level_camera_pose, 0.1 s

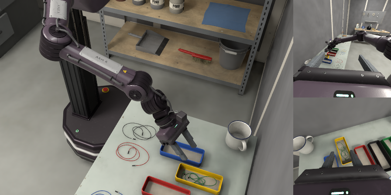R 130 924 599, 55 74 -39, -58 0 -81, 50. L -28 582 1133, -15 20 -97, -99 4 17, 110. Camera 1066, -1 74 67, 100 1 0
R533731400555574461442500419050 L493645533485520403401504517110

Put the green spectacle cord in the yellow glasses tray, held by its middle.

R531728401555574461442500418050
